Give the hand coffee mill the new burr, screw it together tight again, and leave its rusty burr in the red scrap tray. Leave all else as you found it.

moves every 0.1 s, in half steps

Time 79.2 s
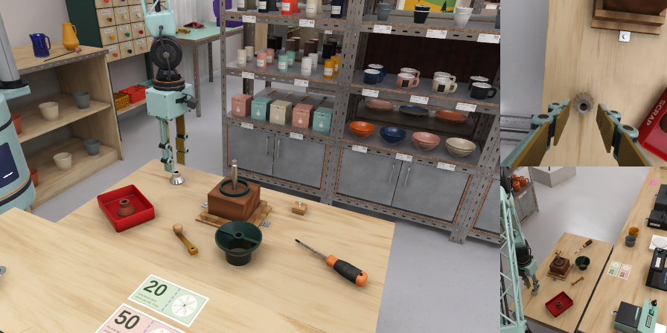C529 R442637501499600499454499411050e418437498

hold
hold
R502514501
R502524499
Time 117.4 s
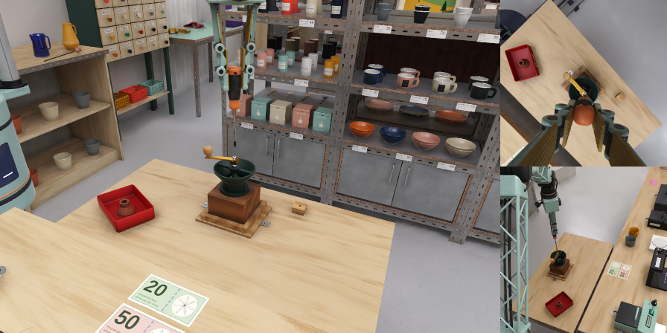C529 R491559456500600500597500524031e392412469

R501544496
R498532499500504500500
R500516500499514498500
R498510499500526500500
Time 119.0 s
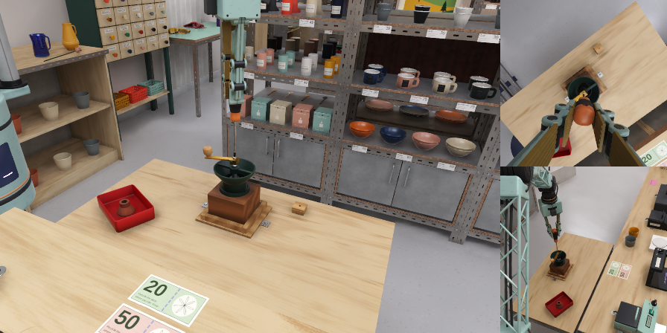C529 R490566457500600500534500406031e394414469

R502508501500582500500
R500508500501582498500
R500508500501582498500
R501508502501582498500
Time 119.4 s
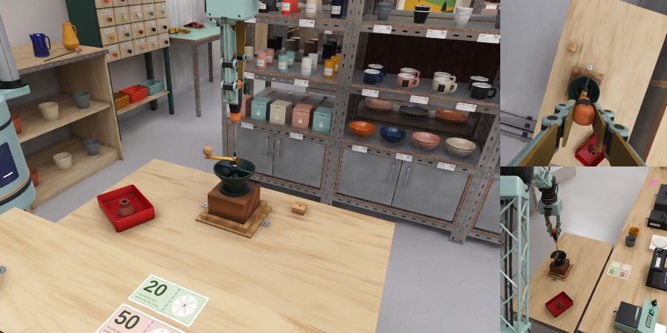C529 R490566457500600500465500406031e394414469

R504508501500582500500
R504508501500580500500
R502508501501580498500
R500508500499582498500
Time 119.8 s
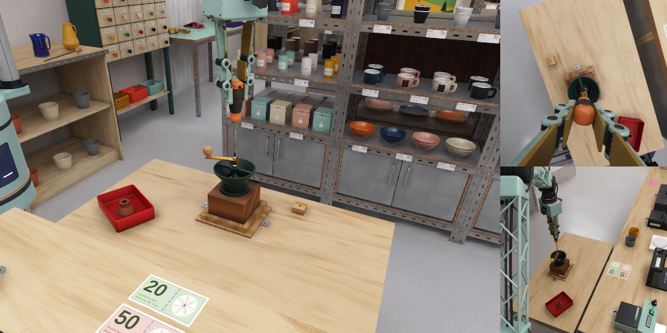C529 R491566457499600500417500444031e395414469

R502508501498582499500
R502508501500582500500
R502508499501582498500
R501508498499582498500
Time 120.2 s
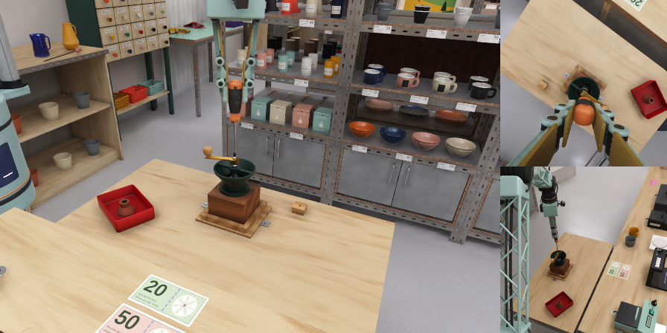C529 R491566457500600501400500504031e395415469

R502508499498580499500
R502508499498580499500
R501508498499582498500
R499508498499582498500
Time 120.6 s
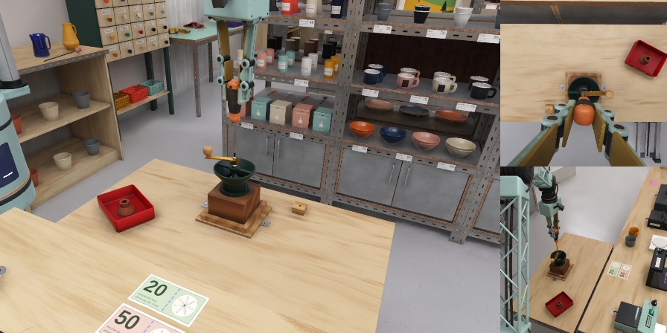C529 R491566457499600500416499555031e395415469

R501508498498582499500
R501508498500582500500
R501508498498580499500
R499508498499574498500
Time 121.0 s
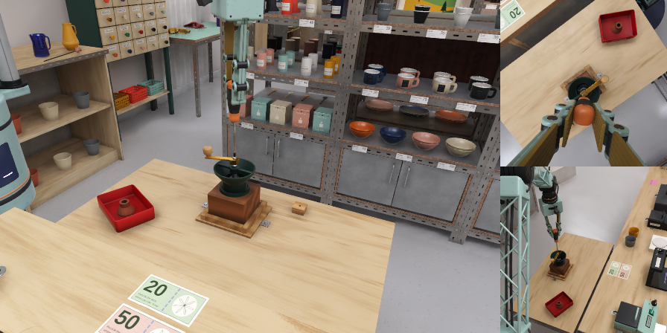C529 R491566456500600501471499596031e395415469

R500508500498546499500
R500508500498516499500
hold
hold
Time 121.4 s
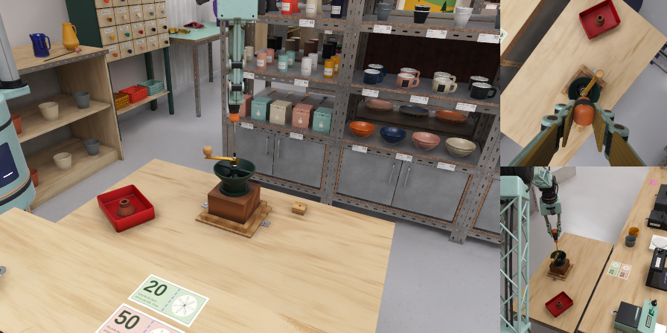C529 R491566456499600500492500600031e395415469

R499498498501496498500
R501490498500488500500
R500488500498462499500
R499494502498434499500
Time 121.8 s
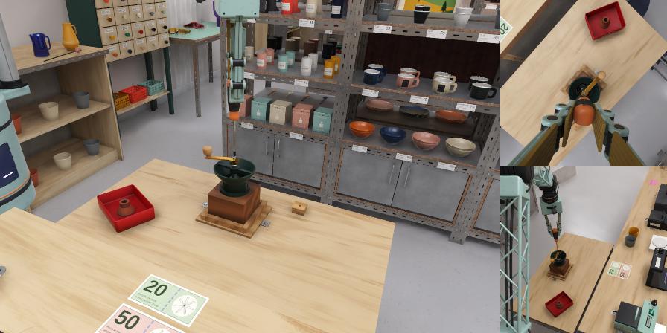C529 R491564456500600500478500597031e394414469

R499500502498422499500
R501500502500422500500
R499498502502422501500
R499500502502422501500
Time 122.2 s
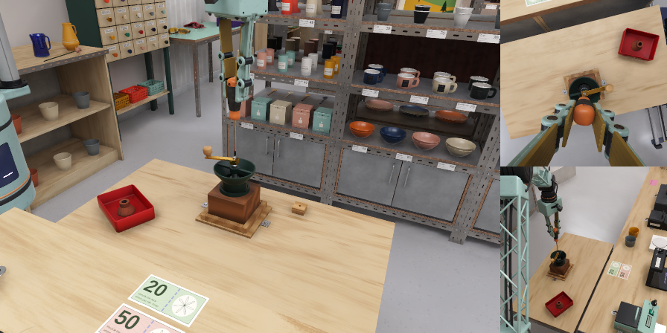C529 R491564457500600500432500573031e394414469

R499500502500422500500
R499500502500422500500
R498500501500420500500
R498500499500420500500
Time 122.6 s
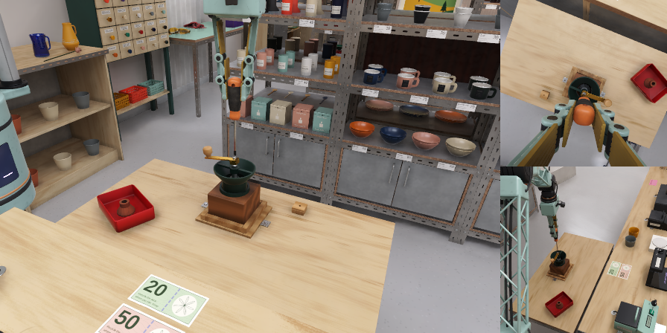C529 R491564457500600500402500521031e394414469

R498498499500422500500
R500498500500422500500
R499500502500422500500
R498500501500422500500
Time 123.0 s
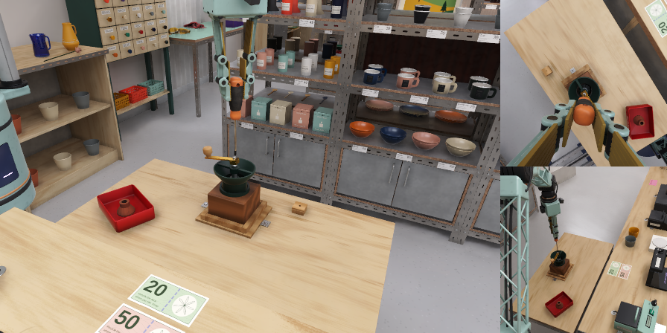C529 R491564457500600500411500454031e394414469

R498500499500420500500
R499500498500420500500
R498500499500422500500
R498500499500422500500
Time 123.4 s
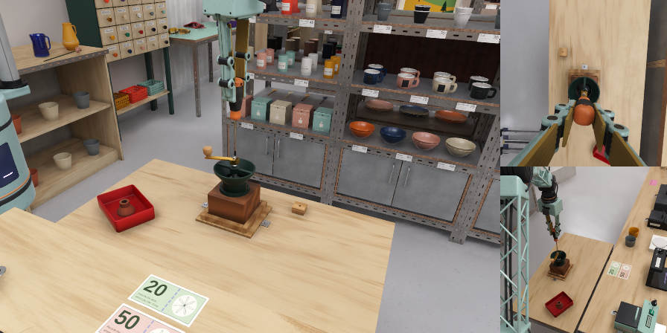C529 R491564457500600501454500411031e394413469

R500500500498422499500
R501500498498420499500
R498498499500420500500
R499498498500422500500
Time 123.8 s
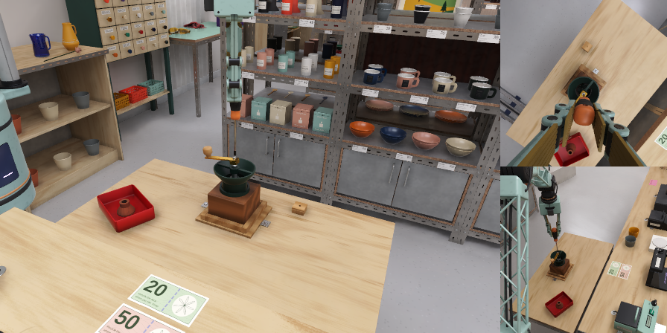C529 R490564457500600500514500401031e393413469

R501500498500422500500
R501500498500422500500
R501500498500422500500
R501500498500420500500
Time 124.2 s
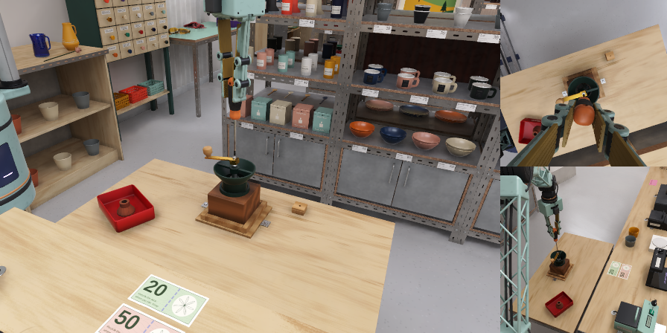C529 R490564456500600500568500427031e393413469

R500500500500420500500
R500500500500422500500
R501500498498422499500
R502500499500420500500
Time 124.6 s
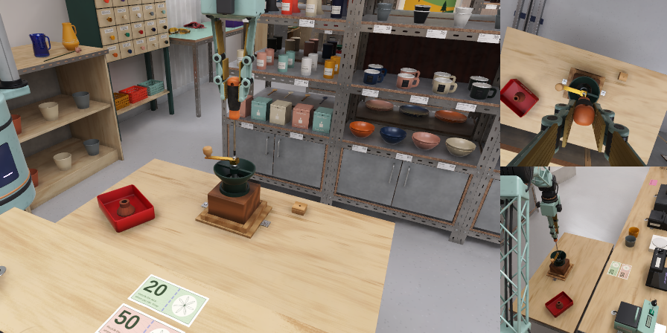C529 R490564456500600500598500479031e394413469

R502500501500432500500
R500508500500462500500
R498514499500498500500
R500510500500540500500
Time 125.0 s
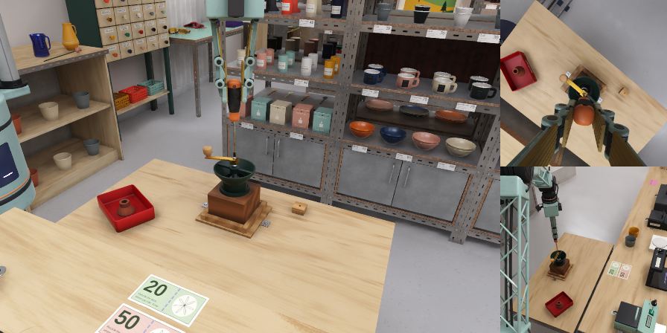C529 R491566456500600500600500509031e394414469

R498504499500570500500
R499504502500580500500
R499504502500580500500
R499504502500580500500
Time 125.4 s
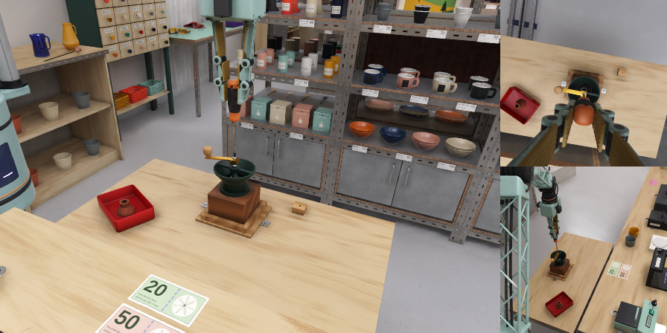C529 R490566456500600500589500454031e394414469

R500504500500582500500
R500504500500582500500
R502504501500582500500
R499504502500582500500
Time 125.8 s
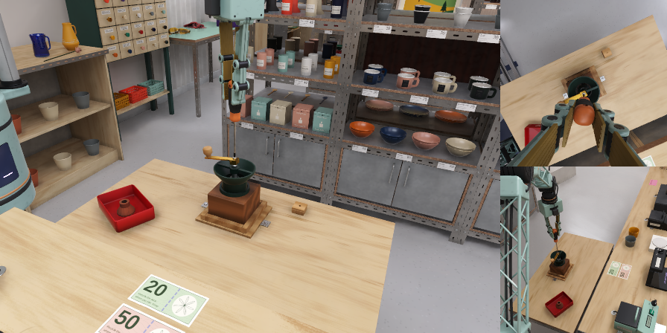C529 R490566456500600500546500411031e394414469

R499504502500582500500
R501504502500582500500
R502504501500582500500
R502504501500582500500
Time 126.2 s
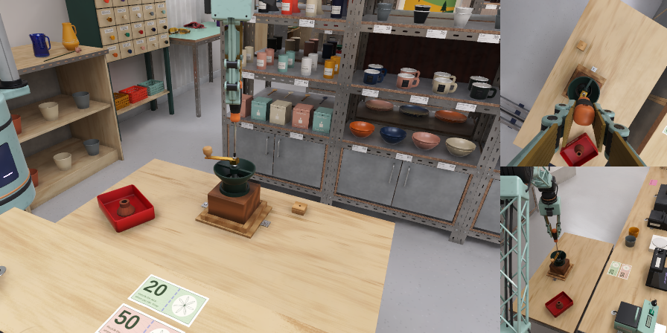C529 R490566457500600500493500400031e395414469

R500504500501580498500
R502504501499580498500
R502504501498582499500
R504504501500582500500
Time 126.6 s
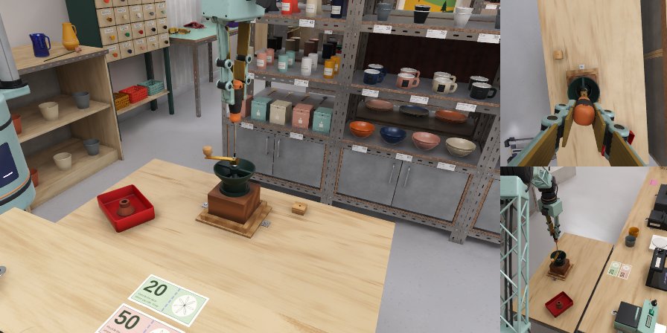C529 R491566457500600500431500427031e395414469

R502504501500582500500
R502504501499582498500
R502504501499582498500
R502504499500580500500
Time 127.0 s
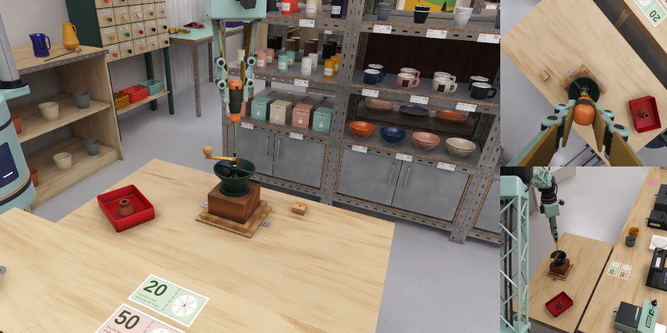C529 R491566457500600500402500481031e395414469

R502504499500580500500
R501504498501582498500
R500504500499582498500
R502504499498582499500
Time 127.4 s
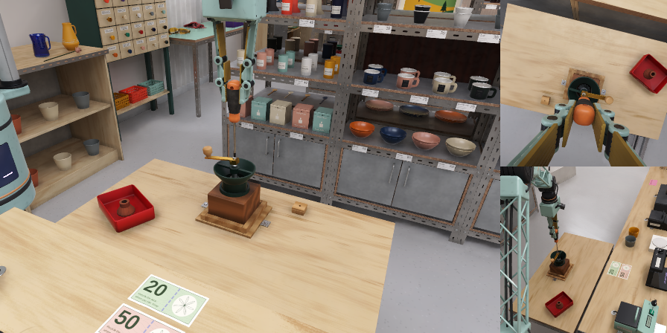C529 R491566457500600500409500541031e395414469

R502504499500582500500
R501504498501582498500
R499504498499580498500
R501504498498580499500
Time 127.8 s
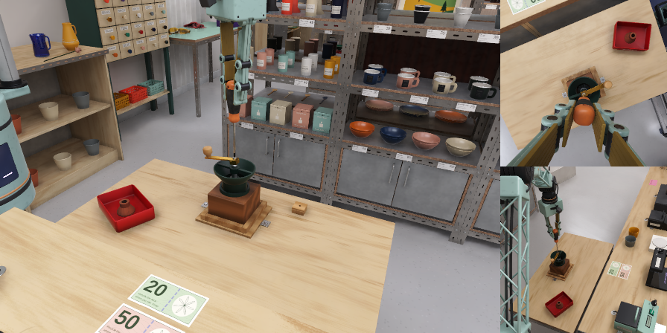C529 R491566456500600500449500586031e395415469

R501504498498582499500
R501500498500564500500
R500494500
R500488500498488499500
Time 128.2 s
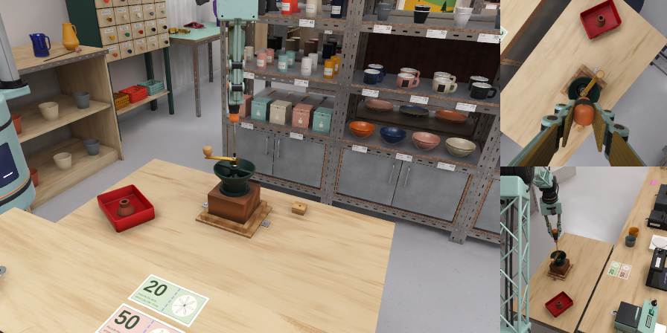C529 R491566456499600501490499599031e395415469

R499490502499450498500
R499496502500426500500
R500502500500420500500
R500500500500422500500
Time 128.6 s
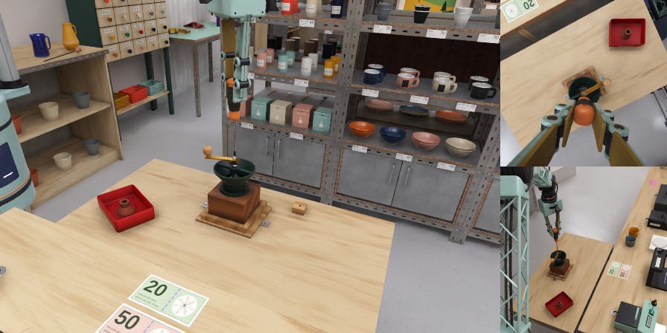C529 R491565456500600500444500583031e394414469

R499500502500422500500
R499500502500422500500
R499500502500422500500
R499498502500422500500
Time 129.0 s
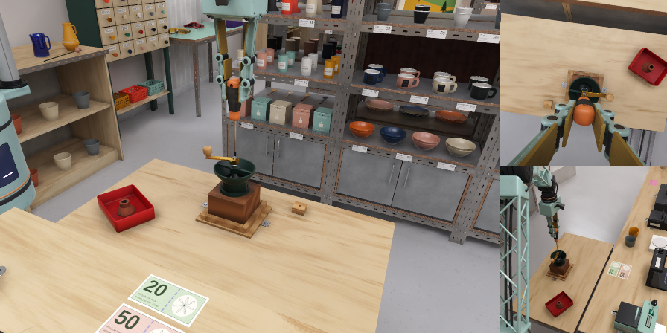C529 R491565457500600500407500537031e394414469

R499498502500422500500
R498500499499420502500
R498500499499420502500
R500500500500422500500
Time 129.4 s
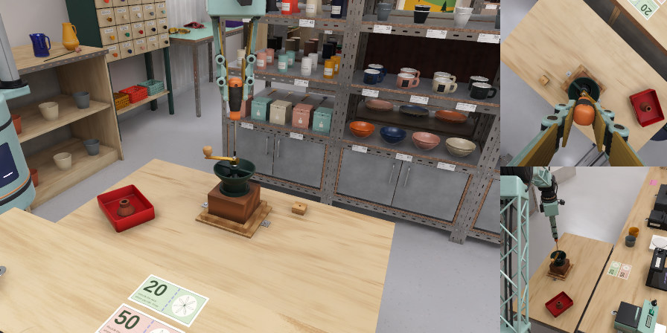C529 R491565457500600500403500476031e394414469

R498500501500422500500
R498500501500422500500
R498500499500422500500
R498498499500420500500
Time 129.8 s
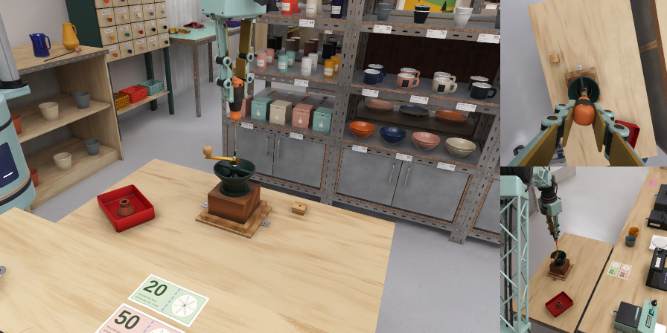C529 R491565457500600500434500425031e394414470

R498498499500420500500
R501500498500422500500
R501500498500422500500
R501500498500422500500
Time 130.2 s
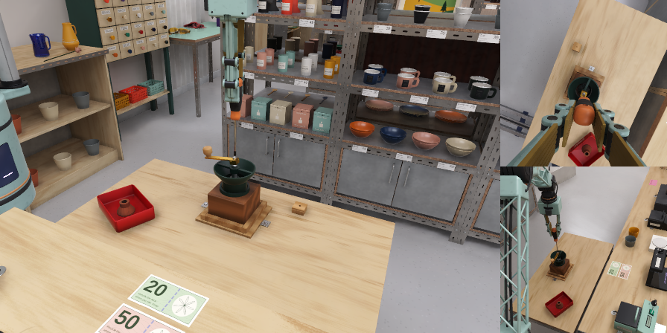C529 R491565457500600500489500401031e394413469

R498500499500420500500
R498500499500420500500
R501500498500422500500
R501498498500422500500
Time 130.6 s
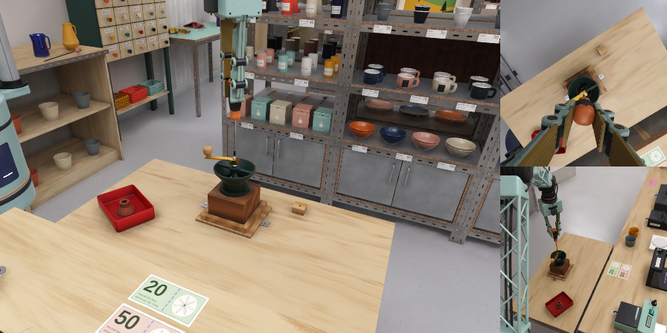C529 R490565456500600500548500412031e394413469

R501500498500422500500
R501500498500420500500
R501500498500420500500
R501500498500422500500
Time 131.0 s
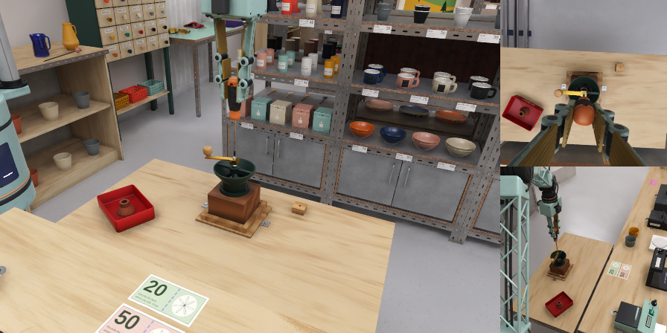C529 R491565456500600500590500456031e394414469

R500498500500422500500
R500498500500422500500
R502504501500442500500
R501512498501474498500
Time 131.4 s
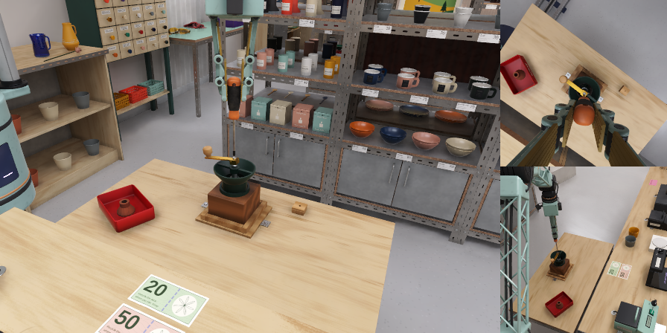C529 R491564456499600500600501506031e394414469

R500514500
hold
hold
hold
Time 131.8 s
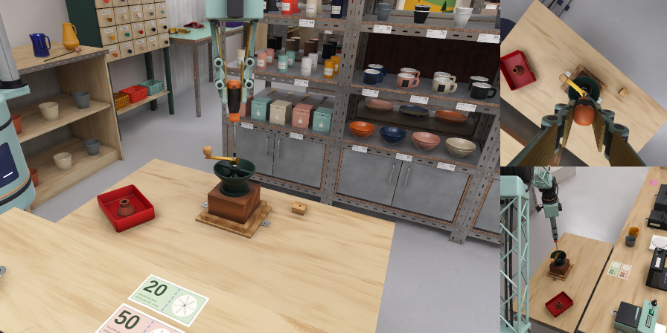C529 R491566456500600500599500512031e394414469

R500504500500506500500
R500504500500534500500
R500504500500566500500
R500504500500580500500
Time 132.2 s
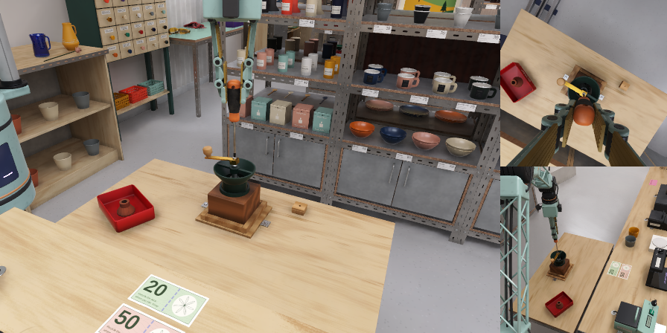C529 R490566456500600500600500494031e394414469

R499504502500582500500
R499504502500580500500
R499504502500582500500
R500504500500582500500
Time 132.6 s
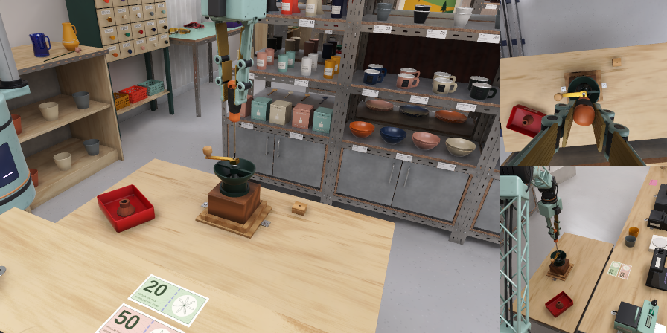C529 R490566456500600500573500431031e394414469

R500504500500582500500
R502504501500582500500
R501504502500582500500
R501504502500582500500
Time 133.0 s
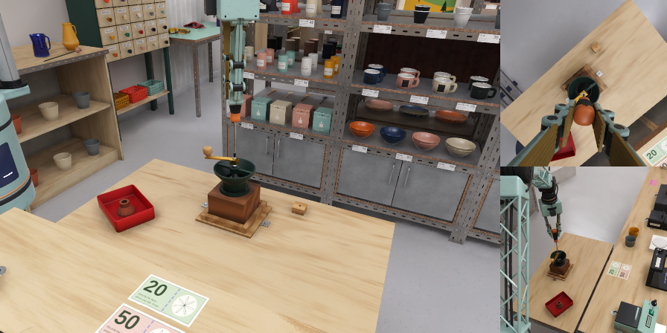C529 R490566457500600500520500402031e395414469

R501504502501580498500
R500504500501580498500
R502504501501582498500
R502504501500582500500
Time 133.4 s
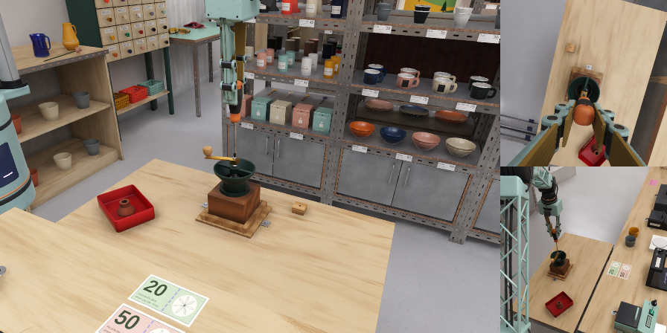C529 R490566457500600500460500408031e394414469

R504504501500582500500
R502504501499582498500
R502504501499582498500
R502504501501582498500
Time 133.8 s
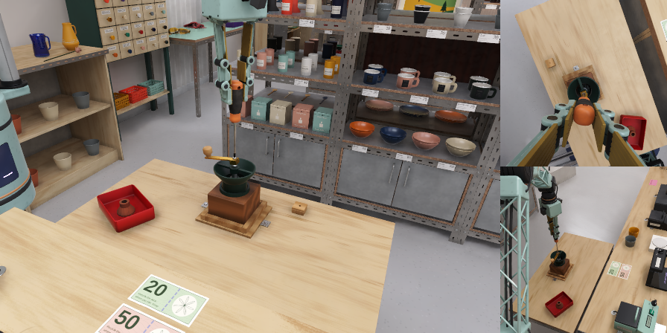C529 R491566457500600500414500449031e395414469

R502504499500582500500
R502504499500582500500
R502504501499582498500
R500504500499580498500
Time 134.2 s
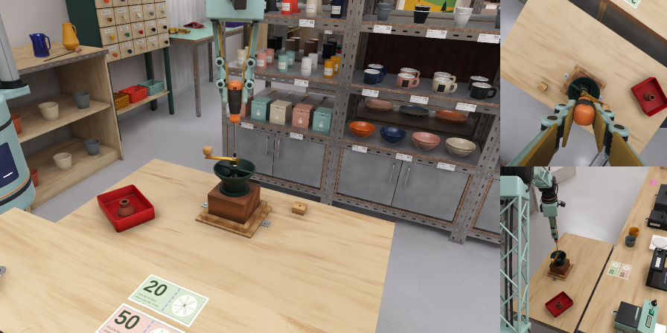C529 R491566457500600500400500508031e395415469

R502504499499582498500
R502504499500582500500
R502504499500582500500
R501504498499582498500
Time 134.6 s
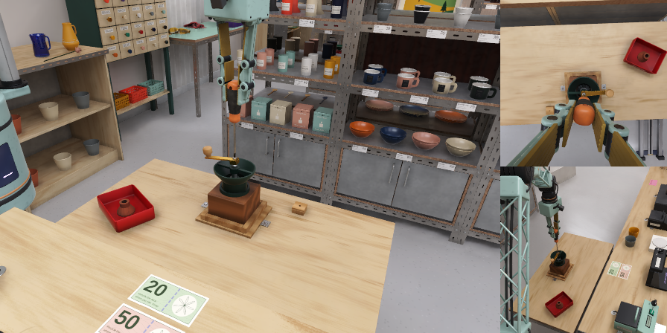C529 R492566457499600500423499564031e396415469

R499504498499582498500
R501504498498582499500
R501504498500582500500
R501502498499570498500
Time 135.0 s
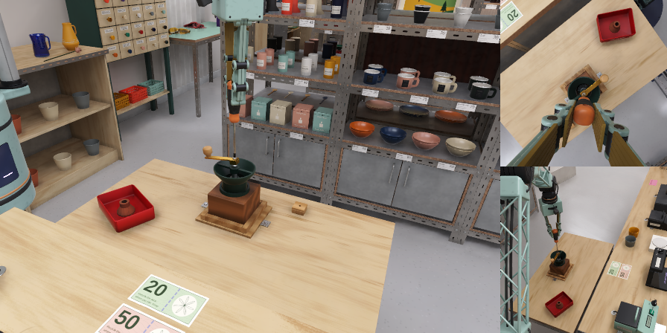C529 R492566456499600500467499595031e395415469

R498494499
R500488500498496499500
R500490500498458499500
R502496501500430500500
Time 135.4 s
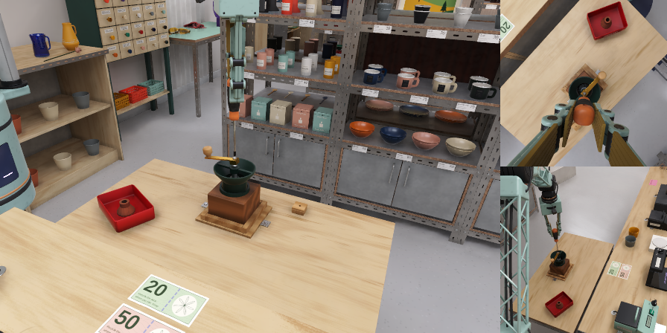C529 R491565456500600500475500597031e394414469

R501500502500422500500
R499500502500422500500
R499500502500422500500
R499500502500420500500
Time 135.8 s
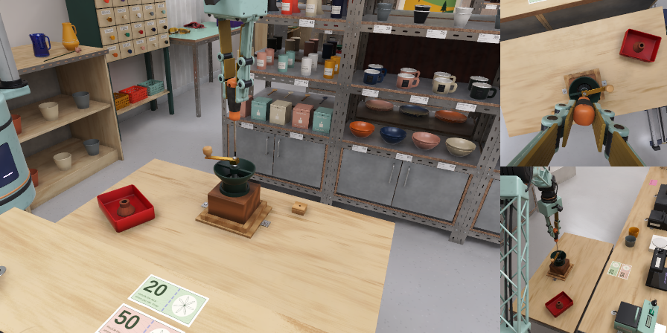C529 R491565457501600500424501565031e394414469

R499500502499422502500
R498500501499422502500
R498500499500420500500
R498498499500420500500
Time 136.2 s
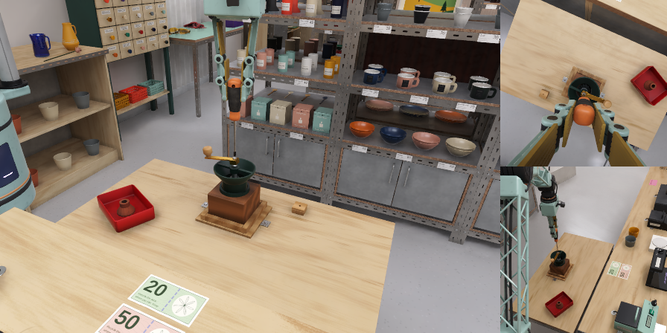C529 R491565457500600500400500510031e394414469

R499498502500422500500
R499500502500422500500
R498500499500422500500
R498500499500420500500
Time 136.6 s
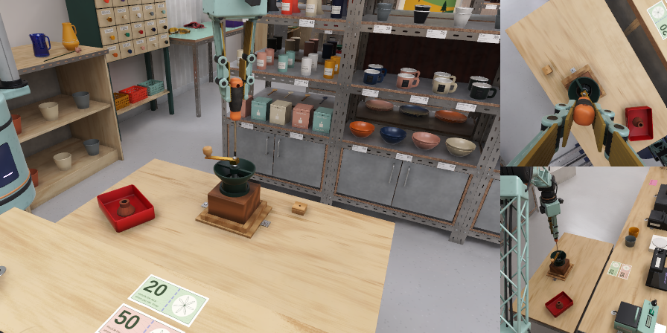C529 R491565457500600500413500451031e394414470

R498500499500420500500
R500500500499422502500
R498498499499422502500
R500500500500420500500
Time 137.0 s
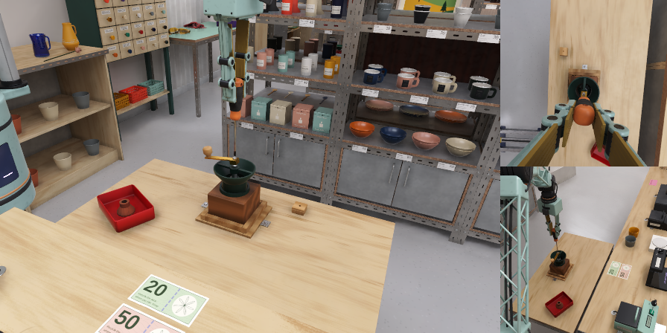C529 R491565457500600500457500410031e394414469

R499500498500420500500
R499500498500422500500
R500500500500422500500
R500498500500422500500
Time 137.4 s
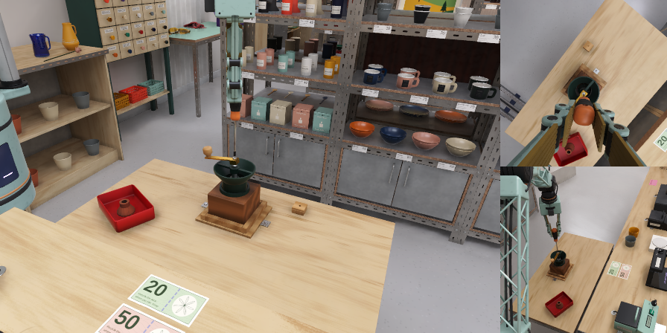C529 R490565457500600500516500401031e394414469

R501498498500420500500
R499500498500422500500
R499500498500422500500
R501500498500422500500
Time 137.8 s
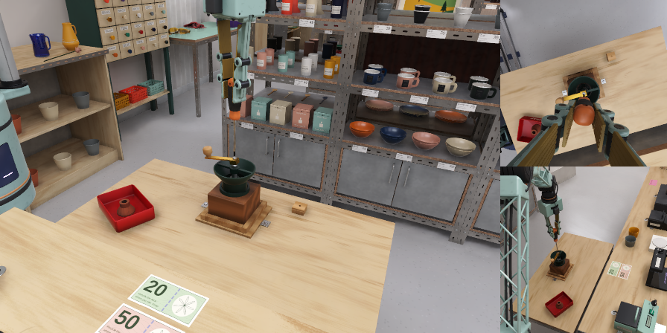C529 R490565456500600500570500429031e394413469

R501500498500420500500
R501500498500420500500
R500498500500422500500
R502498501500422500500
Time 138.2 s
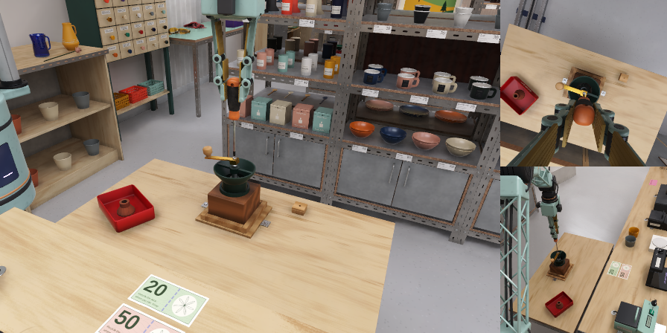C529 R490565456500600500598500482031e394414469

R502504499500436500500
R501512498500468500500
R500514500500508500500
R498506501501548498500
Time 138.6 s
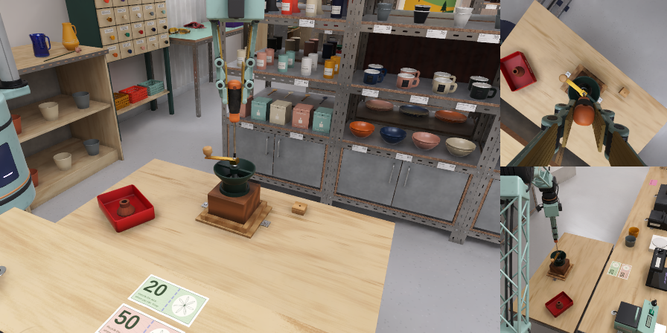C529 R491566456500600500599500510031e394414469

R498504501500572500500
R499504502500580500500
R502504501502580501500
R500504500500580500500
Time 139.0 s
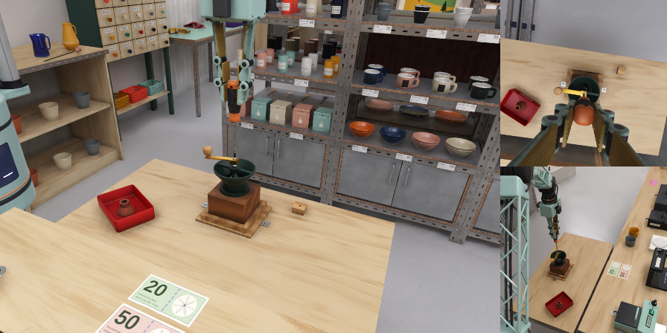C529 R490566456500600500587500451031e394414469

R501504502500580500500
R501504502500582500500
R499504502501582498500
R500504500501580498500
